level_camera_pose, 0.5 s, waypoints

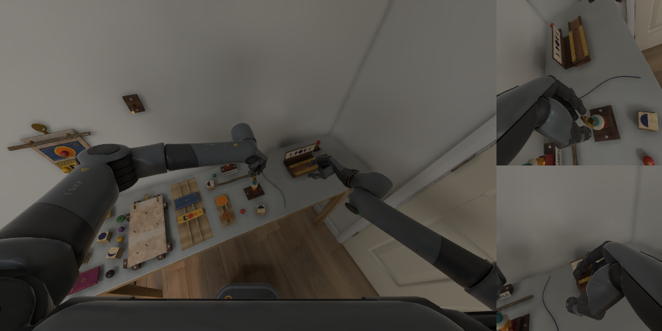R 261 530 421, -68 68 26, 29 -7 95, 21, tips 16 20 123, 26 72 125, 6 44 75, -13 40 66. L 28 572 441, -20 96 -21, -69 -29 -66, 21, tips 17 -28 124, 25 -65 124, 6 -65 125, -13 -40 66. Base. Head 0 50. Camera 730, 0 77 64, 100 0 0
R565633355432568526529493595021t500500500i500500500m500500500r500500500 L507643360480596479431471434021t500500500i500500500m500500500r500500500 B500500500 E500500

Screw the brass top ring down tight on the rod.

L507644360509595471523469408020m500500499 E501499
